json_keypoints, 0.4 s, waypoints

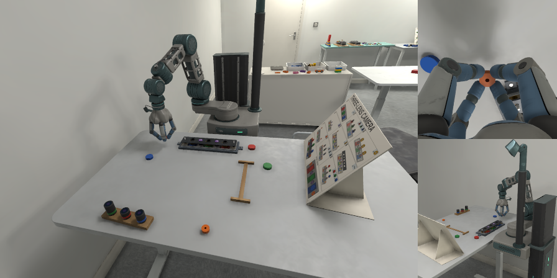R 362 -275 61, 1 -1 -100, -42 91 -1, 19, tips 0 -19 156, 19 0 155, 0 19 156, -19 0 156. Base. Camera 1165 189 568, -82 -23 -52, -23 97 -7
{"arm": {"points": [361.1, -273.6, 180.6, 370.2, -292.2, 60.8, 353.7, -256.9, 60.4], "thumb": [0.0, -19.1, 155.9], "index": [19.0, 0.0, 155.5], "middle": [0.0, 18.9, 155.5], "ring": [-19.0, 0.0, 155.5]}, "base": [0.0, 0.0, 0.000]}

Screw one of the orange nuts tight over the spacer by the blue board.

{"arm": {"points": [337.1, -200.4, 215.0, 347.0, -207.5, 95.0, 328.2, -192.5, 95.0], "thumb": [0.0, -7.2, 150.4], "index": [0.6, 0.0, 145.9], "middle": [0.0, 0.8, 146.1], "ring": [-0.6, 0.0, 146.0]}}
